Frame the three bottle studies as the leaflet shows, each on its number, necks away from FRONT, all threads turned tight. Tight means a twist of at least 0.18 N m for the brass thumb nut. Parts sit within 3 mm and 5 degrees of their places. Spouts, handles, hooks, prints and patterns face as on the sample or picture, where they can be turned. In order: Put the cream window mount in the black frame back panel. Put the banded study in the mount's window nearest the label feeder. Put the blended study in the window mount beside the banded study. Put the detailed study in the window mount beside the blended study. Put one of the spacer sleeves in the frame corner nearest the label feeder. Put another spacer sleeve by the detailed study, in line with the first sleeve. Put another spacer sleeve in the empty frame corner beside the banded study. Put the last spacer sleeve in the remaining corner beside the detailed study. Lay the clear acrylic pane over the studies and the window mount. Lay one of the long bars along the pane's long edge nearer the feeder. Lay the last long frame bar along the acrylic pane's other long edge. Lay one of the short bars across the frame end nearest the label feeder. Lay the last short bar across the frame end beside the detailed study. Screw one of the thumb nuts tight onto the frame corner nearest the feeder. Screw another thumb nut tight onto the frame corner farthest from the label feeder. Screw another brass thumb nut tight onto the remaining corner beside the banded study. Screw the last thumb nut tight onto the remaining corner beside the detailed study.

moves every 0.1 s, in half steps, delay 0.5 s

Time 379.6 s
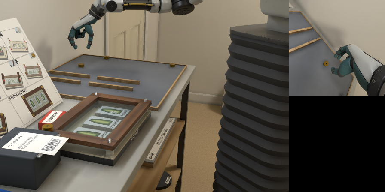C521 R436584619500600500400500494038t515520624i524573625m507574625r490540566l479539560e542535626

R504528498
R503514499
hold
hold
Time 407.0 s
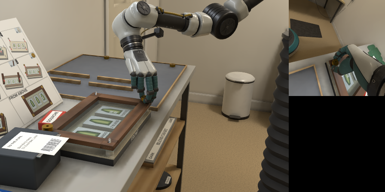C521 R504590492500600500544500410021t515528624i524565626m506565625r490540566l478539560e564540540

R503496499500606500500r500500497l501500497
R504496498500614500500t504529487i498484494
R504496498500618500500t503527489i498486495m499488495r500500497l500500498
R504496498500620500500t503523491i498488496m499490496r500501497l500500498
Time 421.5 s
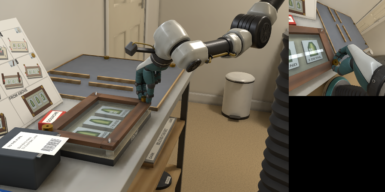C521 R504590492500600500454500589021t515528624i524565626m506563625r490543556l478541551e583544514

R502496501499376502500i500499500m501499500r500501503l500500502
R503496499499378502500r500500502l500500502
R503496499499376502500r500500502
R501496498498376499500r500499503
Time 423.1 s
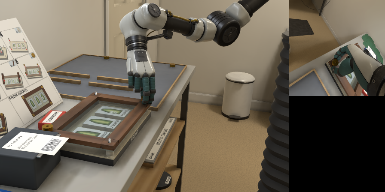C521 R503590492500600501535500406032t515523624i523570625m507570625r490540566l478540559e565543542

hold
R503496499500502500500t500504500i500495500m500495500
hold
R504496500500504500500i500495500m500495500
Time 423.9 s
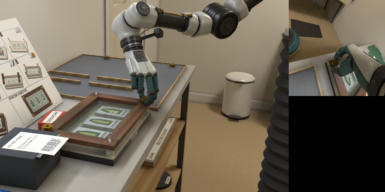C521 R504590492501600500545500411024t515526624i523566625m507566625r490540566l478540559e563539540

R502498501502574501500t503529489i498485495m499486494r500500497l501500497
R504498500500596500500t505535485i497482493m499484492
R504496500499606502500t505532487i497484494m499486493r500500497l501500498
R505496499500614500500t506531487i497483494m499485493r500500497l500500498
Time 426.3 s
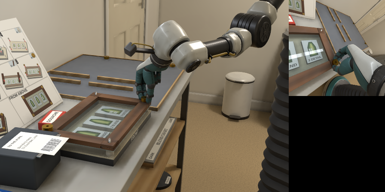C521 R504590492500600500461500592017t514530624i523562625m506561625r490543556l478542551e582542513

R503496499500424500500t500495500i500505500m501505500
R503498499500396500500t501494500i500506500m500507500r500498504l500499501
R503496499500384500500t501497500i500506500m500507500r500499503l501498505
R504496500502378501500m499505500r500498507l500499504
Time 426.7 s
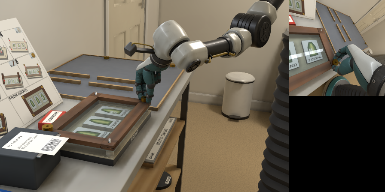C521 R504590492500600500457500590020t513529624i524564625m507563625r490543556l478542551e582542513

R503496502502378501500r500499504l500499503
R502496501500378500500i500499500m499500500r499500504l500500502
R502496501500378500500m500498500r500500502
R503496499499378502500r500500502l501500502
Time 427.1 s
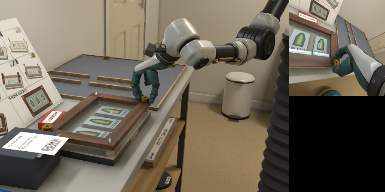C521 R504590491501600499414501551031t514523624i524570625m507569625r490542559l478540553e591556523

R503498499498378499500r500500502
R503496499498380499500r500500502l500500502
R503496499499380497500r500499501
R503496499498384499500r500499501
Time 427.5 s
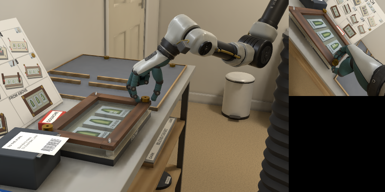C521 R504590492500600501404501471032t514524624i524570625m506571625r490541564l478540557e592564539

R503496499499388497500
R502496501499396497500l501499501
R502496501499406497500
R502496501498420499500
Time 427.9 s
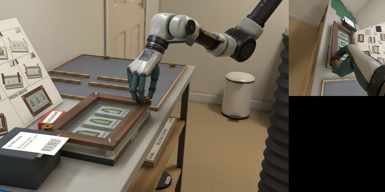C521 R504590492499600501456501410031t514524624i524570625m506570625r490541566l478540559e580559552

R505496499500450500500
hold
R504496500500496500500
hold
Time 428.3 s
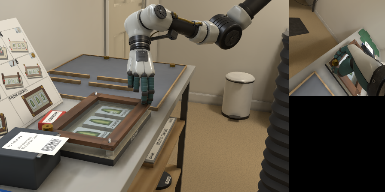C521 R504590492500600500525500403031t514524624i524570625m506569625r490540566l479539560e567546545

Rm500501500
hold
Ri500499500
R502494501t501504500i500495500m500496500
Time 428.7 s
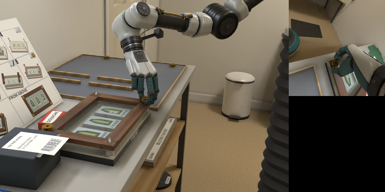C521 R504590491501600500546500411031t514524624i524570625m506569625r490540566l479539560e564539539

R502494501501502503500
R501494503i500495500m500496500
R503496502500504500500t500503500i500496500m500496500
R503496502500508500500t500503500m500496500
R504498500500512500500i500500499
R502498501500534500500t501507498i499495498m500497498r500500499l500500499
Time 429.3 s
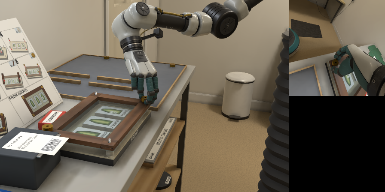C521 R504590492501600500546500411027t515525624i524567625m506568625r490540566l479539560e563539539

R502496501500562500500t503523492i498487496m499490495r500500497l500500498
R504498500500588500500t503527490i498485496m499488495l501500497
R504496500500602500500t504531487i497482494m499487494r500500497
R504496500500612500500t505534484i497480492m500486493r500500497l501501497
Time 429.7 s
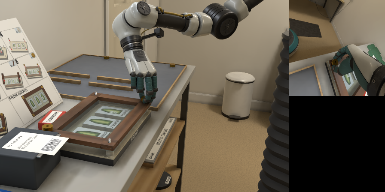C521 R503590492500600500542500409020t515528624i524564626m506563625r490540566l479539560e564541541

R504496498500616500500t506534485i497479492m500485493r500500497
R504496498500620500500t506530487i497481493m500487494r500500497l500500498
R504496498500620500500t506526490i497484495m500489496r500500497l500500498
R504496498502622501500t506521493i497488496m500491497l500500498
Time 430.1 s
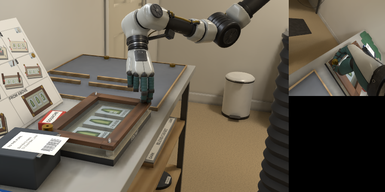C521 R503590492500600500499500400016t514531623i524563625m505561624r490540564l479539557e573553551

R504496498502622501500t505516495i498490497m500494498r500501497l500501498
R502496497502622501500t504511497i498492498m500496499l500501498
R502498497503620499500t504508498i499494498m500498499
R502498497503620499500t503507499i499495499m500499500r499501499l500501499
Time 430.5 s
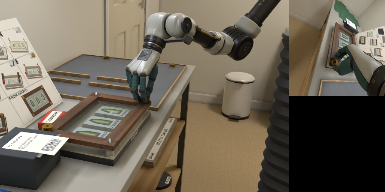C521 R503590492501600499422500437016t513531624i524562625m506561624r490540560l479539554e587563548

R502498497503620499500r499502500
R502496497503616499500t504511497i499494498m500498499
R500496496503608499500i499495498r500502499
R500496496503592499500t505509498
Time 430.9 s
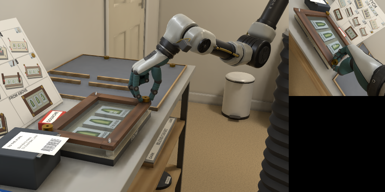C521 R504590492500600499400500504017t514529624i524562626m506561625r490541557l479540552e594562531

R501496498501558498500t506511497
Rt507517495i498492497m500495498
Rt507519494i498491497m499493497
Rt507520494i498490497
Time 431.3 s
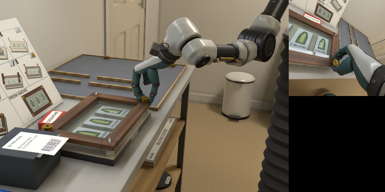C521 R504590492500600499432501574018t513528624i524561625m506561625r490542557l478541551e586549517

R503496499500500500500t507522493i498489497m500492497
Rl500501500
hold
Ri499488496
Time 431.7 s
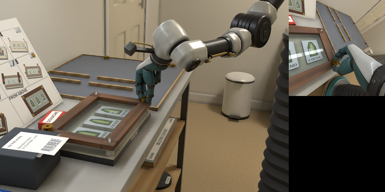C521 R504590492500600500461500592017t513529624i524562625m506561624r490543556l478541551e581542513

hold
Rt504512497i499493498m500496499
R498496499501496498500t500501500i499500500m500499500
R499496497501478498500t500498500i499502500m500502500
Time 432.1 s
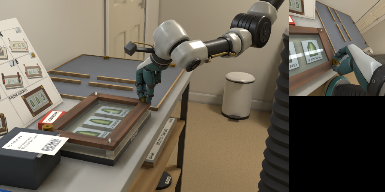C521 R504590492499600499461500592017t514530624i524562626m506561624r490543556l478542551e582542513

R499496497501444498500t500497500i499504500m500504500
R501496498500412500500t501495500i500508500m500507500r500499502l500499501
R504496500500392500500t501495500i500508500m500508500r500498503l500498503
R506496501500382500500t501498500i501506500r500498507l501498506
R504496500500378500500m500502500r500500504l501499503
R502496501499378502500r500500503l500500502
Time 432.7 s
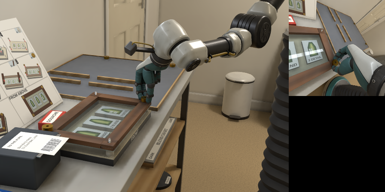C521 R503590492500600500453500588021t513527624i523563626m507563625r490543556l478542551e584546515

R500496500499378502500i500499500r500500502l500500502
R501496498499376502500i500498500
R501496498500376500500r500500502
R503496499500378500500r500500502l500500502
